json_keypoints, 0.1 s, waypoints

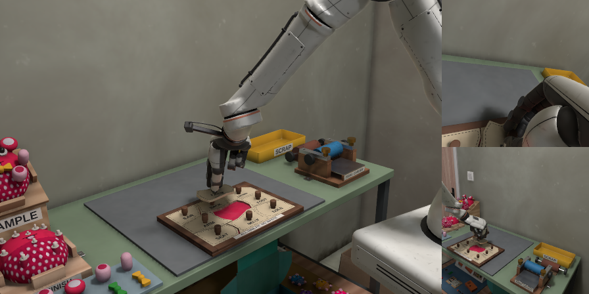R 620 271 895, 13 14 -98, 90 -44 6, 6, tips 21 53 176, 34 79 178, 8 81 177, -15 61 79, -31 60 73. Camera -414 760 1416, 84 -42 -34, -46 -89 -4
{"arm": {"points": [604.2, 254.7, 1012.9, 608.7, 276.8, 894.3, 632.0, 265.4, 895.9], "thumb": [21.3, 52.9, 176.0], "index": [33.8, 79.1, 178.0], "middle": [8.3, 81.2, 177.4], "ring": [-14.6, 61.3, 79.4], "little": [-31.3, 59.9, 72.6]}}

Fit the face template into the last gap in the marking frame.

{"arm": {"points": [582.5, 232.8, 1013.1, 584.9, 254.1, 894.6, 604.2, 249.0, 895.8], "thumb": [22.5, 65.6, 171.9], "index": [32.6, 72.7, 176.1], "middle": [8.1, 75.7, 174.9], "ring": [-15.0, 61.8, 79.0], "little": [-30.2, 58.8, 73.2]}}
